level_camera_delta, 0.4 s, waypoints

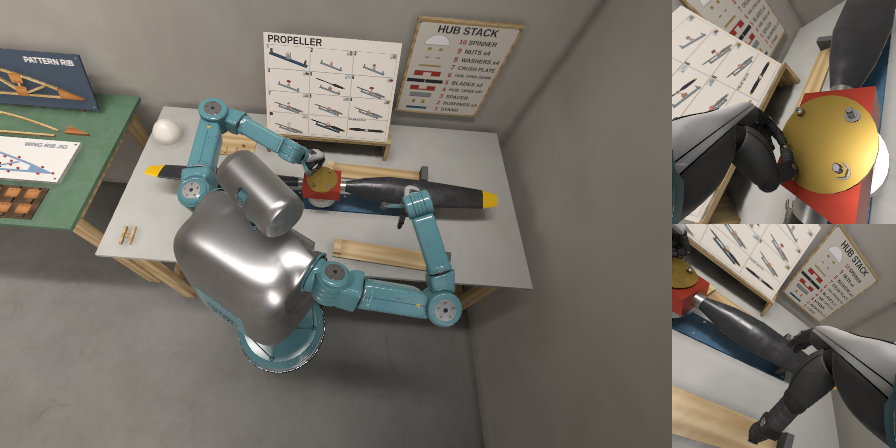R 267 905 549, 0 100 0, 31 0 95, 96, tips 15 -22 118, 21 115 118, 4 117 120. L -42 1031 797, -1 100 0, -65 0 -76, 1, tips 18 -34 106, 19 -57 108, 7 -43 69. Base. Camera 1199, 4 88 47, 100 -4 0

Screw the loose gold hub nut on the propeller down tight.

R501501500t500500500 L502501499499584501499t501491496i501509495m500500497 B500500500
